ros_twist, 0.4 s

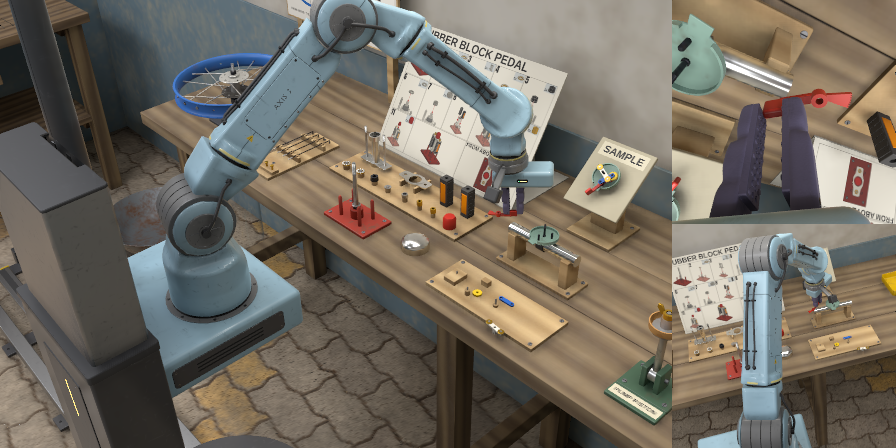R 553 -270 927, 6 -6 -100, -60 79 -8, 12. Camera -431 -1065 1768, 49 66 -57, 77 -63 -7

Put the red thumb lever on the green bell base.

twist: {linear: {x: -0.027, y: -0.045, z: 0.034}, angular: {x: 0.22, y: -0.03, z: -1.56}}
gripper: {position: 0.009}
